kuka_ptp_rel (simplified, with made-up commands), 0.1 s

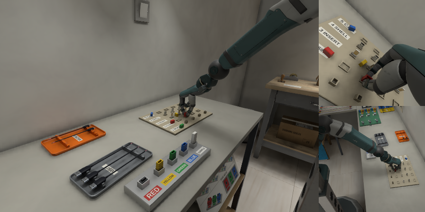R joints 94 33 102 7 0, 30 -608 29, 0 0 -100, -7 -100 0, 0, tips 15 37 124, 16 58 125, 7 44 73. Torso joints 517. Base. Camera 678 -226 328, -72 -60 -35, -65 76 5

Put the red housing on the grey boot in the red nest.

PTP_REL {A1 0.00, A2 -0.10, A3 -0.01, A4 0.10, A5 0.00}
GRIP(0.4)
SET_thumb({thumb_x 0.0, thumb_y 1.9, thumb_z -0.8})
SET_index({index_x 0.0, index_y -1.1, index_z 0.2})
